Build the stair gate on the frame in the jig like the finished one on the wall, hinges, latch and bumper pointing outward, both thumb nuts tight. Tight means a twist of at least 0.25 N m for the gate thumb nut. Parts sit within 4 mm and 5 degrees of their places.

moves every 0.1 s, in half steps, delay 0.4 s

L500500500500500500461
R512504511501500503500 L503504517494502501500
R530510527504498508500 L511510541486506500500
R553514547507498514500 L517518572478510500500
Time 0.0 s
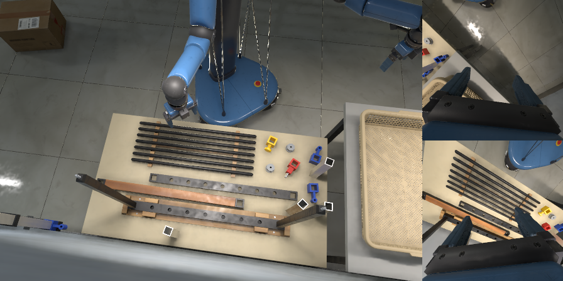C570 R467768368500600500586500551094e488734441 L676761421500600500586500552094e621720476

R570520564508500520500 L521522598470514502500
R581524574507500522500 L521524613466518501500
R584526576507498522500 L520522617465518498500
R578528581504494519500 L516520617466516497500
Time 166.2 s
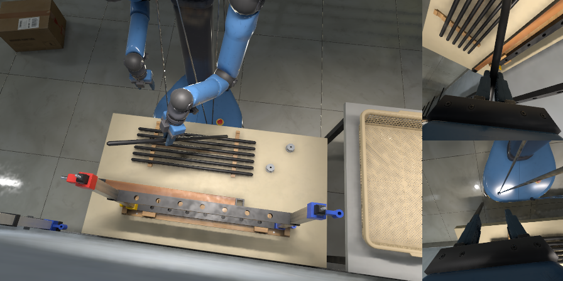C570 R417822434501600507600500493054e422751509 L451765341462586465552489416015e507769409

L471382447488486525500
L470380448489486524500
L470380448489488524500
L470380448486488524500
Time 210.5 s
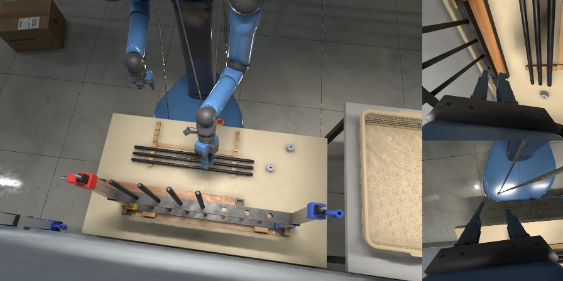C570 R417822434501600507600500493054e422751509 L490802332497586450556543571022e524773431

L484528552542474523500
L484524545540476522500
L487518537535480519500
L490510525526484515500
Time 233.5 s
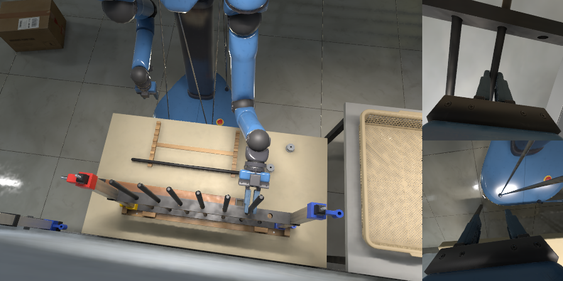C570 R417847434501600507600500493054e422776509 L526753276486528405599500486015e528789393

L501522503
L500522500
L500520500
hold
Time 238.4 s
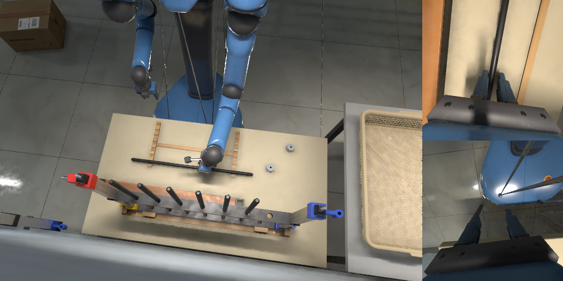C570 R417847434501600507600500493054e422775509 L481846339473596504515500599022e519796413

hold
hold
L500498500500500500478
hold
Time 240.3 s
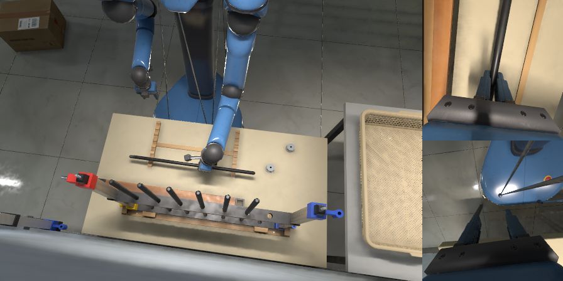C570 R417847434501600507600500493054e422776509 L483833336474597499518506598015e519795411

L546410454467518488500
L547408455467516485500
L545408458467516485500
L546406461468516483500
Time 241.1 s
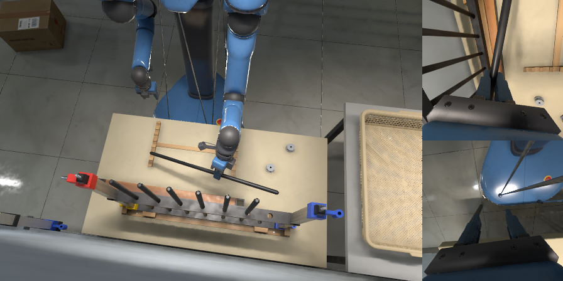C570 R417847434501600507600500493054e422776509 L504791315485589458551544574015e520791399

L545398480471510475500
L543396483472510474500
L542396485472508474500
L541396486473506472500
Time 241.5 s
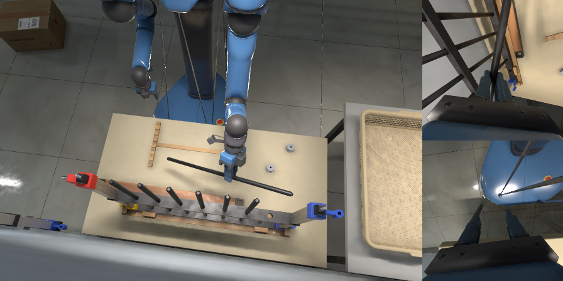C570 R417847434501600507600500493054e422775509 L514769308494578438566550556015e522787390

L539394488474506471500
L540392491477504470500
L539390492477504470500
L534390492476504467500
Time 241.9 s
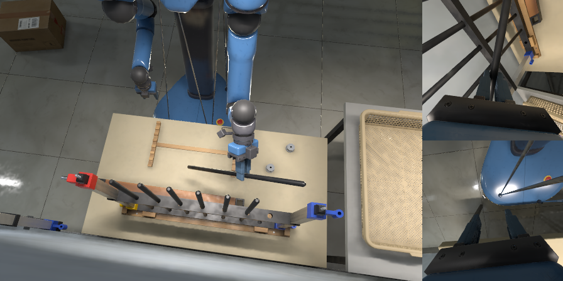C570 R417847434501600507600500493054e422776509 L524746304504563423580545541015e523781380

L533388491476502467500
L533384483479500467500
L531382475485500466500
L530386455488498468500
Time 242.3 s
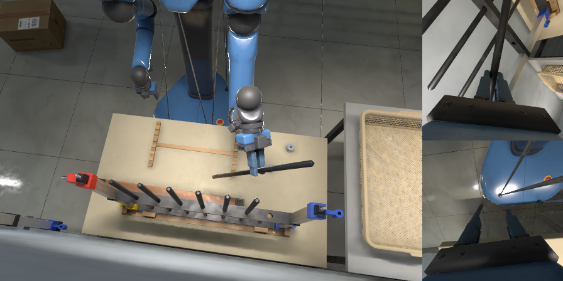C570 R417847434501600507600500493054e422775509 L533722302514546412591530530015e525772369

L529400435492498473500
L525430416497498483500
L522464406502498497500
L517490420504500505500
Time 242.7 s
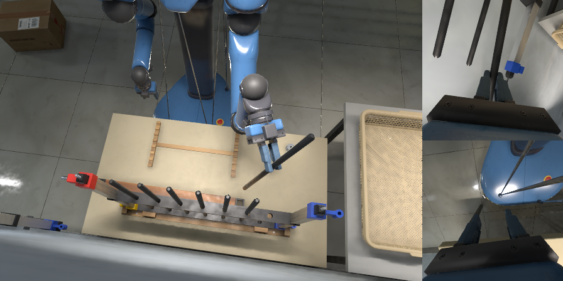C570 R417847434501600507600500493054e422775509 L540696297524528407596508527015e526757357

L511506445503500507500
L503508473502500504500
hold
hold
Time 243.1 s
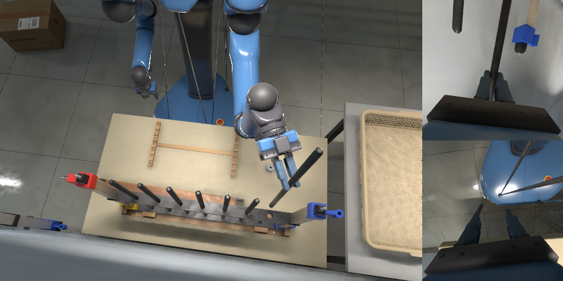C570 R417847434501600507600500493054e422775509 L546683276528526407596499528015e529746350

L499500502
hold
hold
L500500500
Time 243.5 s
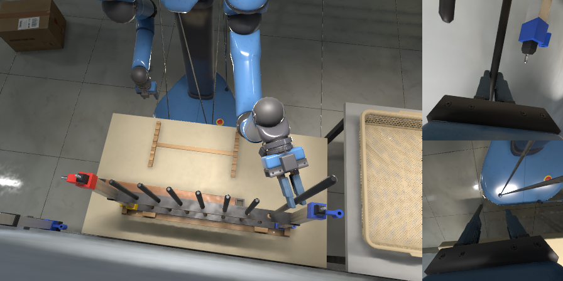C570 R417847434501600507600500493054e422775509 L547684273527527408596500528015e529745350

L499500502
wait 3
L500508500
L500518500500498500500
L499522502
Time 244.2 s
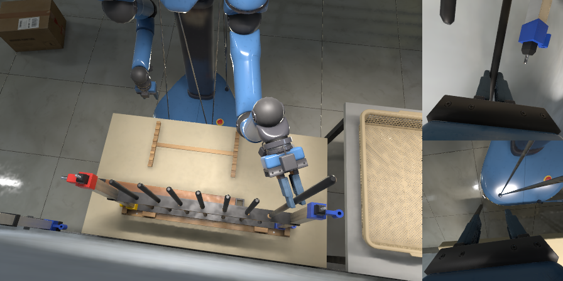C570 R417847434501600507600500493054e422776509 L547685273527528408596500528015e529745350

L497522501
L500522500
L499522502
L499530502
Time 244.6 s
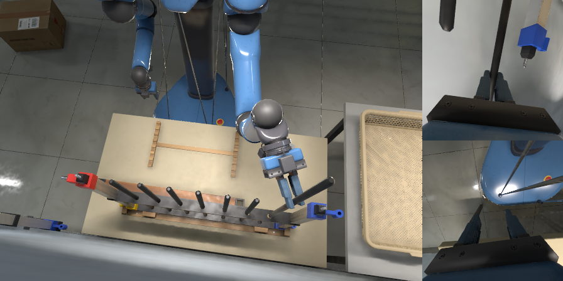C570 R417847434501600507600500493054e422776509 L547688273528528408596500529015e529748352

L500540500
L500562500
L502584501
L501598503
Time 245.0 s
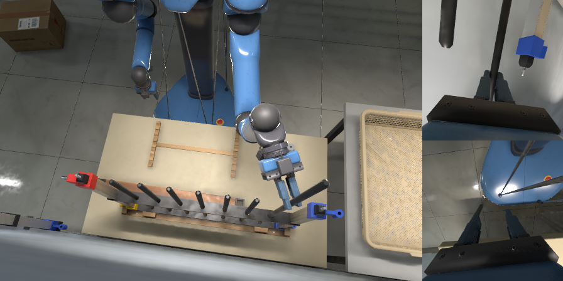C570 R417847434501600507600500493054e422775509 L546694273528528408596500529015e529753354

L499602502
L499602502
L500600500
L500602500
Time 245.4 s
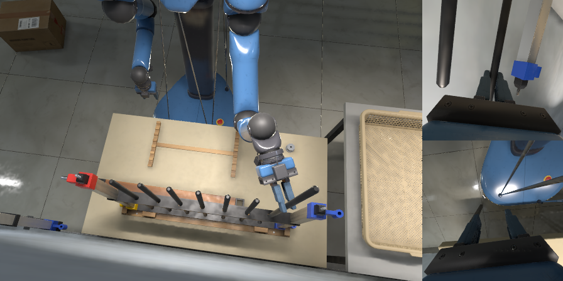C570 R417847434501600507600500493054e422776509 L547712273528527408596500529015e528767364

L499602502
L499596502
L499586502
L499564502
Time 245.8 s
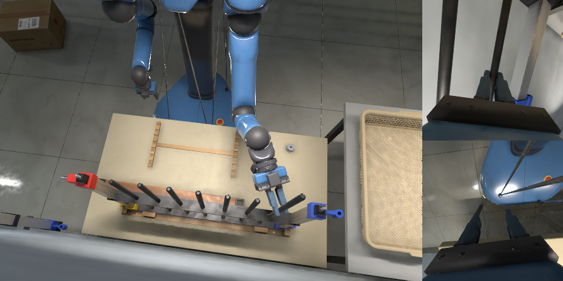C570 R417847434501600507600500493054e422775509 L547736273528527408596500529015e527780379

L500540500
L502526501
L501524503
L499522502
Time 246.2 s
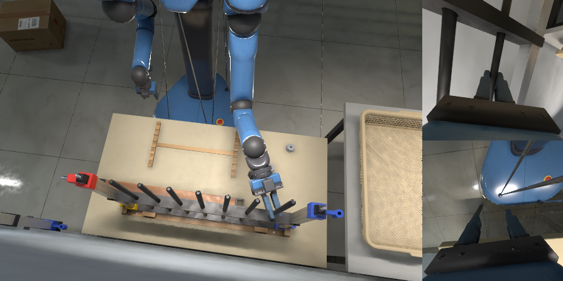C570 R417847434501600507600500493054e422776509 L546755273528527408596500529015e527787390

L500520500
L500522500
L499520502
L499510502
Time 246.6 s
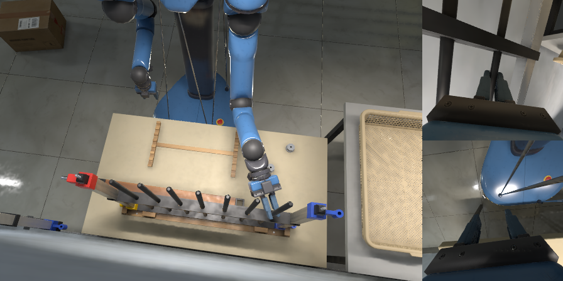C570 R417847434501600507600500493054e422775509 L547761273528527408596500529015e527789393

hold
hold
hold
hold
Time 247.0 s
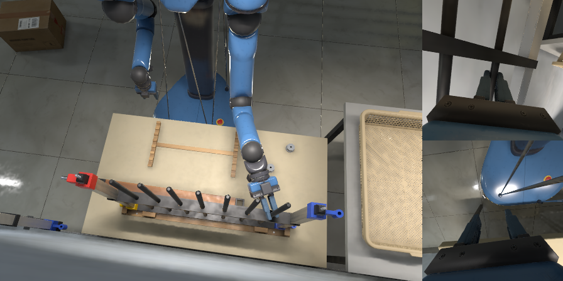C570 R417847434501600507600500493054e422776509 L547765273528528408596500529015e527790395

hold
hold
L500498500500500500515
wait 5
L496496514
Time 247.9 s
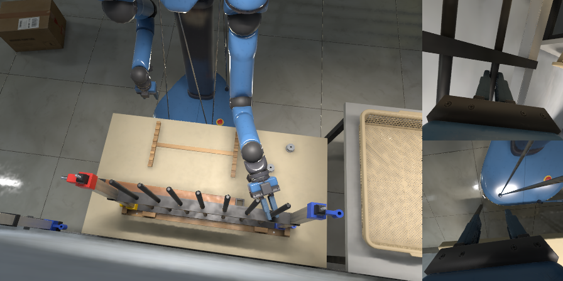C570 R417847434501600507600500493054e422775509 L547765273528528408596500529030e527790395

L488488540
L484482567501502498522
L484482585504506498500
L479490589511516495500
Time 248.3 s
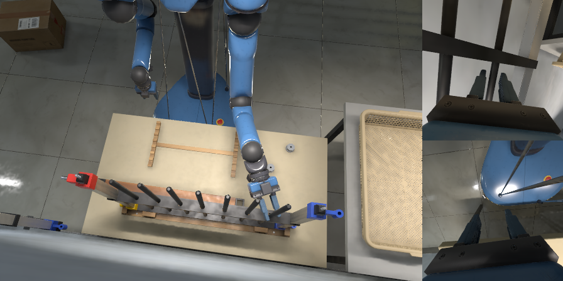C570 R417847434501600507600500493054e422775509 L546764274528528408596500529030e526790396

L470502584517530490500
L455516571519542486500
L432524555519550486500
L414528541519554486500
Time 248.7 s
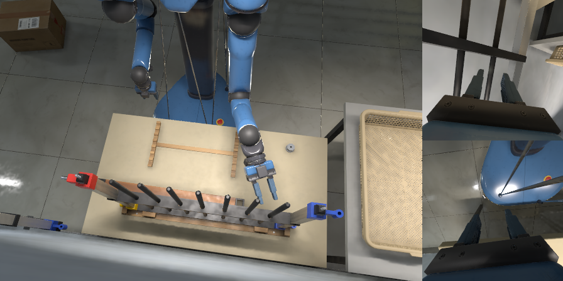C570 R417847434501600507600500493054e422776509 L542761291523531408597497523052e526794407

L403534529516556487500
L396542522515556488500
L391550516515556488500
L388558512517558490500
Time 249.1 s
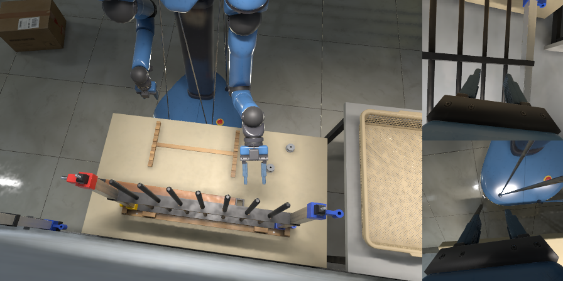C570 R417847434501600507600500493054e422776509 L528766304494543410598486487052e526796414

L386564508516558491500
L386570505516556491500
L388576505517552492500
L393582505516550494500
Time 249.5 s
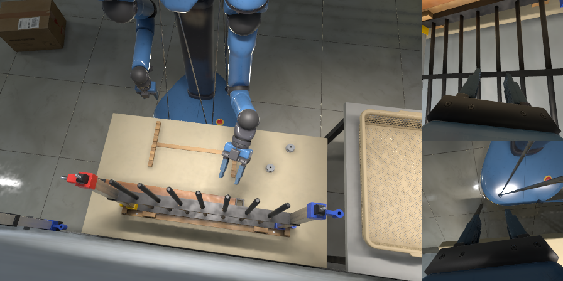C570 R417847434501600507600500493054e422776509 L504776308462555425582482445052e525796413

L396586505514548493500
L401588504514546493500
L406590504514546493500
L411594507513544495500
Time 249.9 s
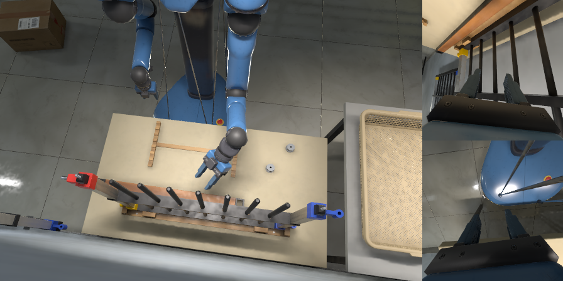C570 R417847434501600507600500493054e422775509 L479793309441565452552486416052e522794407

L415598508513544495500
L427594504511542495500
L444584501508538496500
L461568498505532496500
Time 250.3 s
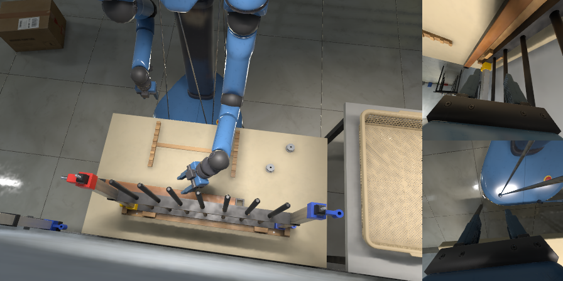C570 R417847434501600507600500493054e422775509 L458813311433572482520494402052e516790397

L477544494501524498500
L490522493500514500500
L498508496
hold
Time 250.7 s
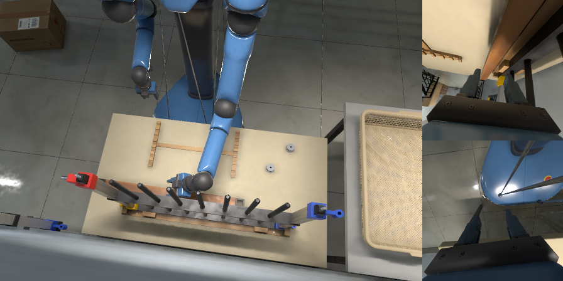C570 R417847434501600507600500493054e422775509 L445832311433574506490500400052e509782383

hold
hold
L497520501
L497538501
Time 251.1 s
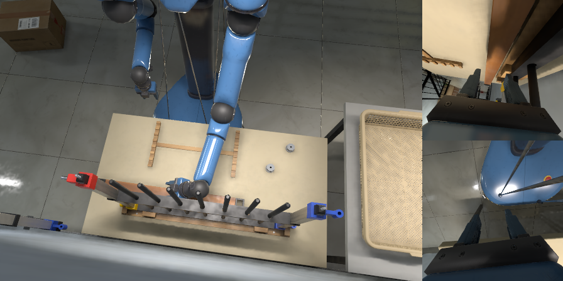C570 R417847434501600507600500493054e422775509 L444835310434574511484500401052e507778379

L497540501
L498534499
L500530500
L500524500
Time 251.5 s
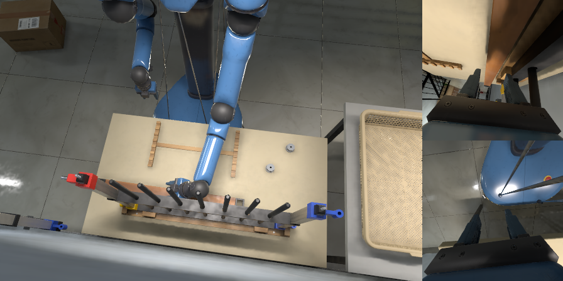C570 R417847434501600507600500493054e422776509 L444840310434574511484500401052e507777378

L501514498
hold
hold
L500498500500500500460
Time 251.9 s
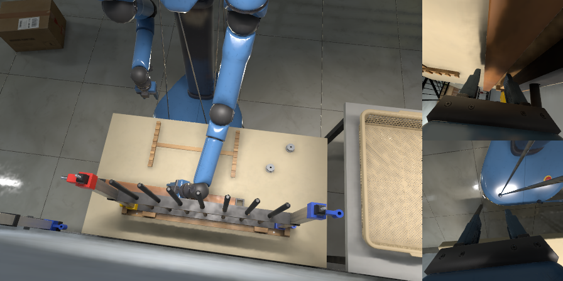C570 R417847434501600507600500493054e422775509 L443846310434574511484500401052e506775375

L499498502500500500460
L499500502500500500460
hold
L500500500500500500460
L500498500500500500490
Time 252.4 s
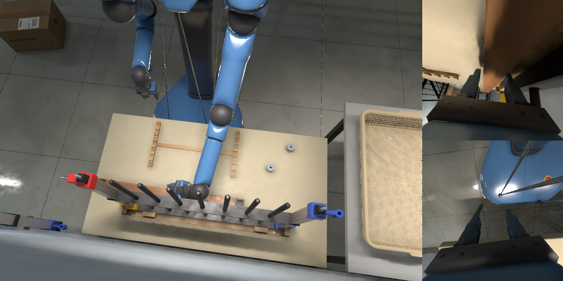C570 R417847434501600507600500493054e422775509 L443847310434574510484500401052e506775375

L500498500500500500490
L500498500500500500490
hold
hold
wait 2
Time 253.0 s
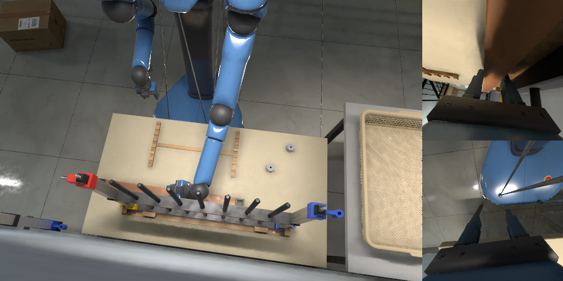C570 R417847434501600507600500493054e422776509 L443847310434574511484500401040e506775375

L500474500
L502448501
L501430503
L501424510498500503500
L507426519493500503500
L514430526491502503500
L520414513492506502500
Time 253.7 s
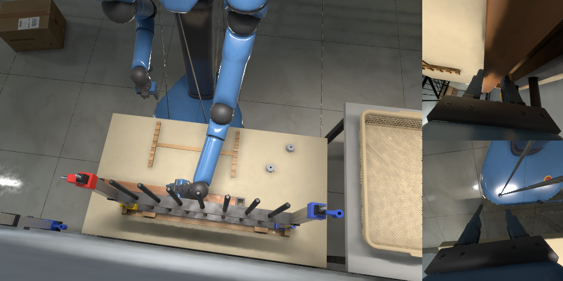C570 R417847434501600507600500493054e422776509 L444838310435575510484500401040e507778379

L526394493491508499500
L523400484489504502500
L515418488486498507500
L512430493481494514500
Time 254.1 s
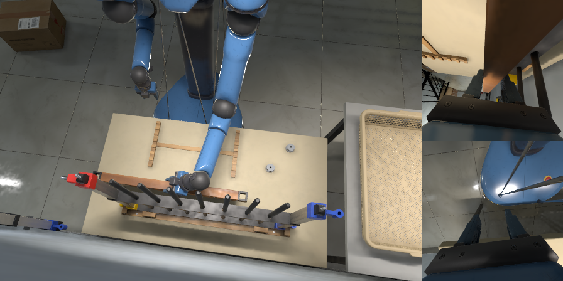C570 R417847434501600507600500493054e422776509 L447822315435575507483495402040e510784386

L514434497477492516500
L516442498481494514500
L514452500486496510500
L507472500491498506500
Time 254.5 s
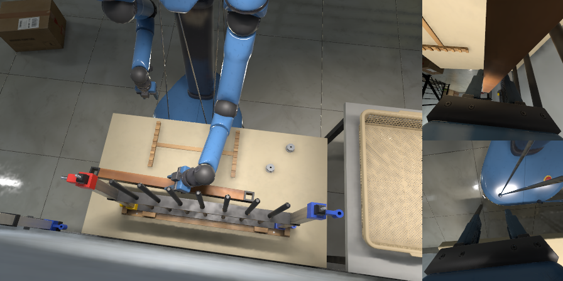C570 R417847434501600507600500493054e422776509 L450803312432573498484483403040e512785387

hold
L500496500
hold
L502494501
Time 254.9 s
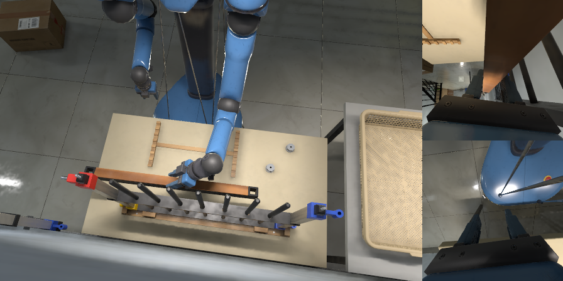C570 R417847434501600507600500493054e422776509 L453794312427567487490471405040e514787390

R499492502e498494499 L502488501e500492500
R500480500e498482499 L502478501e500480500
R500468500e498470499 L502464501e500468500
R500458500e498462499 L501454503e500462500
R501450503e499458502 L499444502e499458497
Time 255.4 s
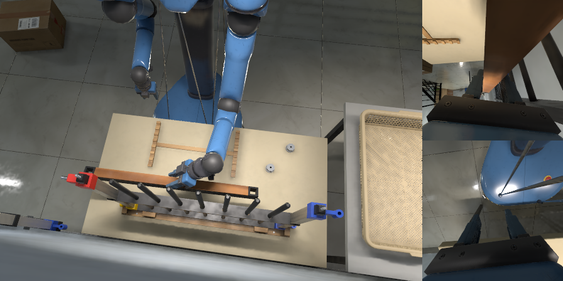C570 R417846434501600507600500493054e422775509 L453794312427567488490471405040e514786390

R501452503e499460502 L500448500e498458496
R500460500e498462499 L502458501e500460500
R500460500e499462497 L502458501e502460501
R499458502e500460500 L502454501e500460500
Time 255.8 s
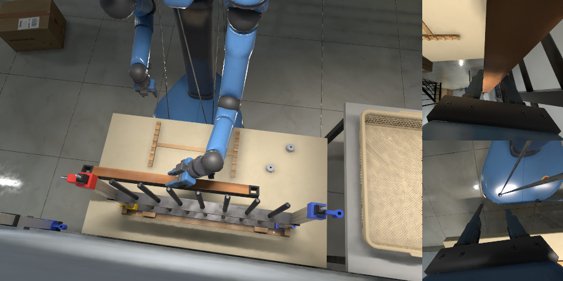C570 R417838434501600507600500493054e422767509 L453786312427567487490471405040e514778390

R501462503e500462500 L502458501e500460500
R502464501e498462499 L501460503e500462500
R500464500e499462497 L499458502e500462500
R499460502e501462498 L500456500e500460500
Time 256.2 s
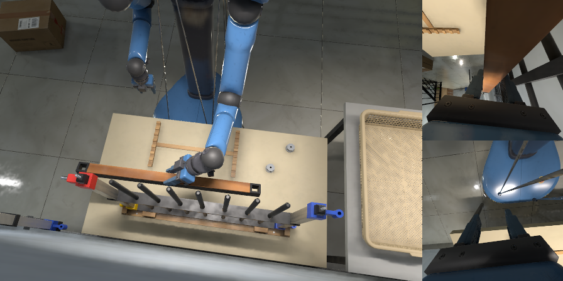C570 R417828434501600507600500493054e422758509 L453776312427567487490471405040e514769390

R499460502e500462500 L502456501e500460500
R500462500e498462499 L502460501e502462501
R500462500e498462499 L502458501e500462500
R501466503e498462499 L502462501e501462503
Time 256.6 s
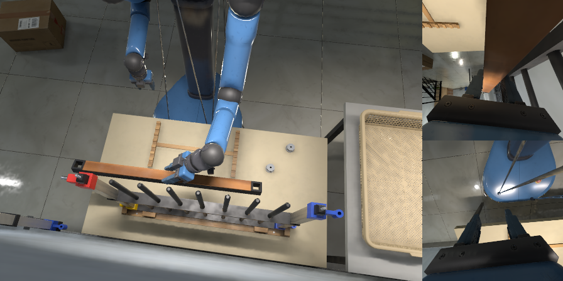C570 R417820434501600507600500493054e422749509 L453767312427567488490471405040e514761390

R501476503e499464497 L502470501e501464506
R500488500e499480497 L501486503e501480506
R500496500500500500500
hold
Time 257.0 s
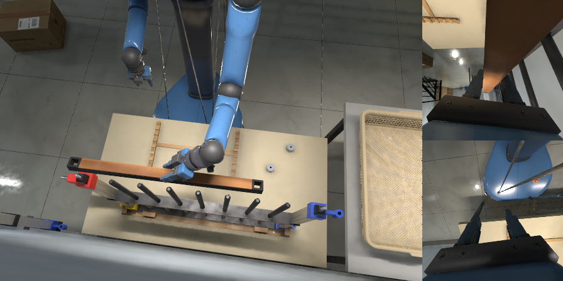C570 R417811434501600507600500493054e422741509 L453759312427567488490471405040e514752390

hold
hold
hold
B499504500
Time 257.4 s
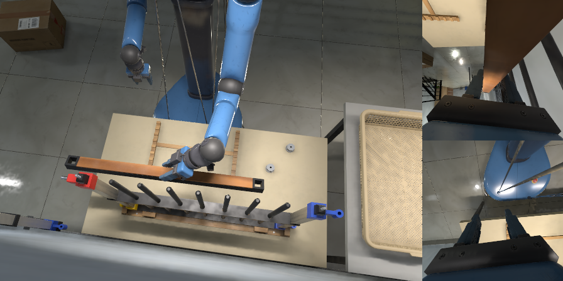C570 R417809434501600507600500493054e422738508 L453757312427567488490471405040e514750391

B496513500
B493524500
B490533500
B488540500
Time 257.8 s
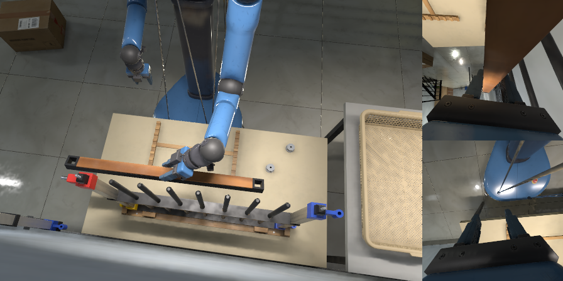C570 R418809434501600507600500493054e422738508 L453757312427567488490471405040e515750391

B486543500
B486543500
B487541500
B489536499
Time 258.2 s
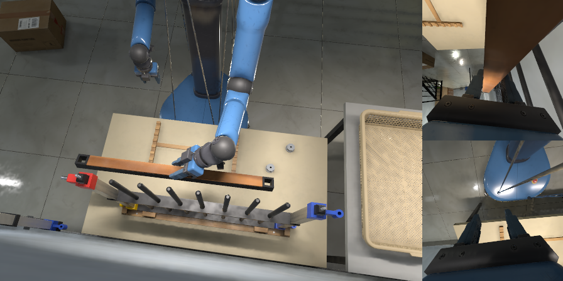C570 R432809436501600507600500493054e436738511 L467757314427567488490471405040e529749393

B492529499
B494520500
B497510501
hold
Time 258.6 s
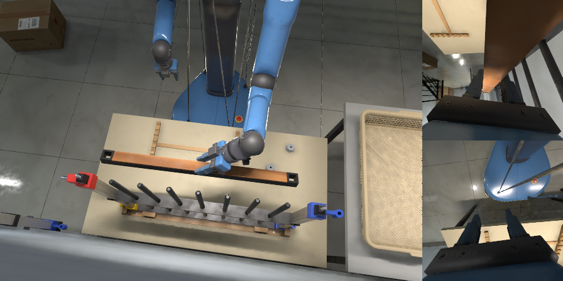C570 R451809439500600507600500493054e455738514 L487757317426567488490471405040e548750396

hold
hold
hold
hold
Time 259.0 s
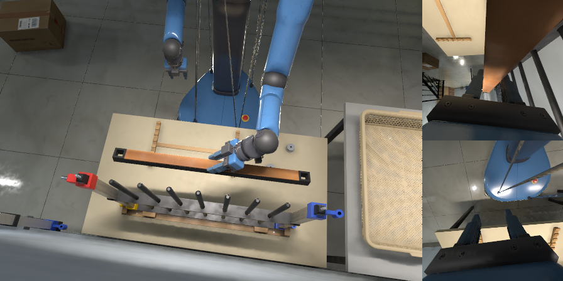C570 R457809440500600507600500493054e461738514 L494757318426566487490471405040e554750397

hold
hold
hold
hold
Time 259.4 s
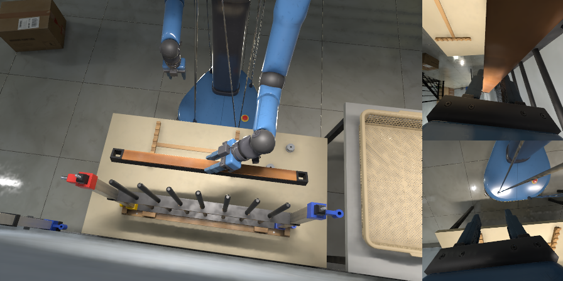C570 R456809440501600507600500493054e461738514 L492757318427567488490471405040e553749396

L499492502
L491478506507504504500
L479458510516510506500
L463438516523514506500
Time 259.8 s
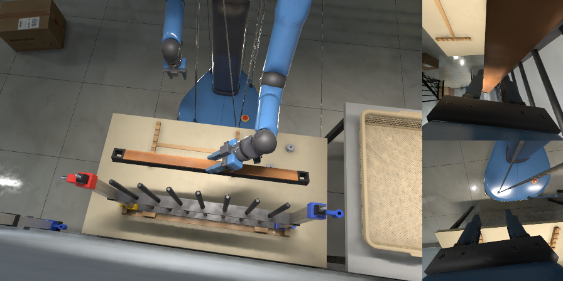C570 R457809440501600507600500493054e461738514 L493757318427567488490471405040e554749396

L448424520527518503500
L438418524531520501500
L433412520531520497500
L430408508528514490500
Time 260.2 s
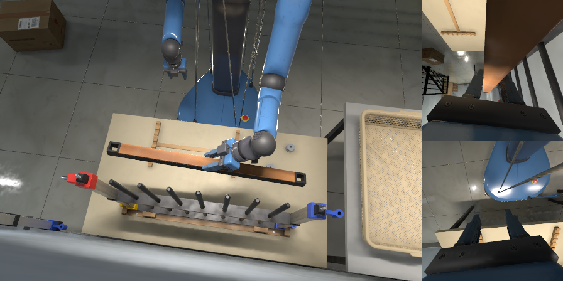C570 R457809440501600507600500493054e461738514 L488749320424565500484481403040e551745390

L429404491523508487500
L444400469516500484500
L459394453507492486500
L480390443502488489500
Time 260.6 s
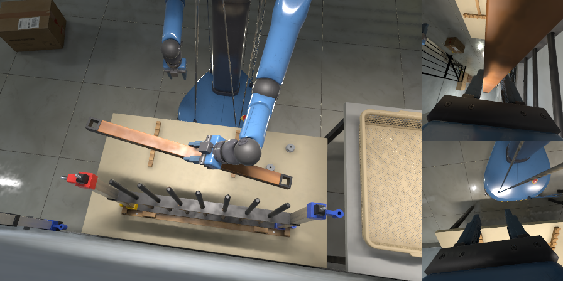C570 R457809440501600507600500493054e461738514 L473730323428565526471505405040e540730375

L497390440497488493500
L514390437492486497500
L527392434488488499500
L544404431487490501500
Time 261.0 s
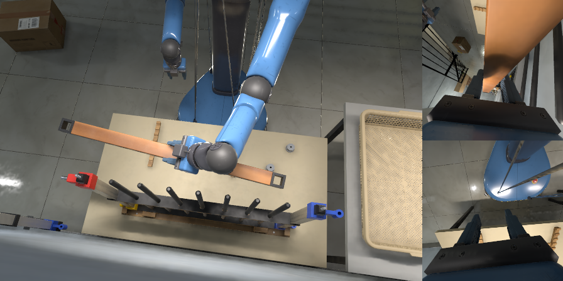C570 R456809440501600507600500493054e461738514 L463709314435571529476516404040e530704362

L558424431486492503500
L569462433486494503500
L572496440489498502500
L559516455492500502500
